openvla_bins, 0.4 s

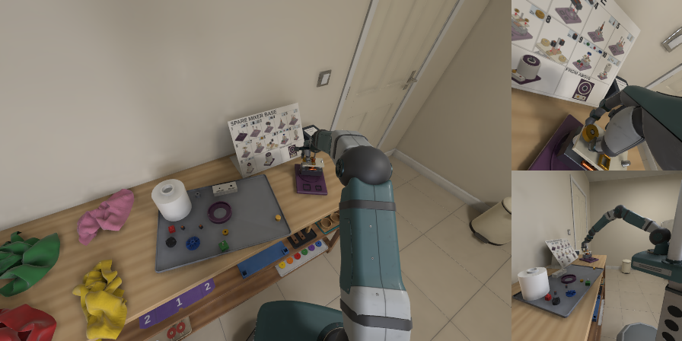R 244 -58 973, -1 69 73, 11 -72 68, 3, tips 4 34 124, 26 61 126, 6 44 71. Base. Camera 780, 0 -70 -71

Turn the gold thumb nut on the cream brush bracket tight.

128 128 128 128 128 128 32 125 117 129 128 139 130 128 128 128 128 128 128
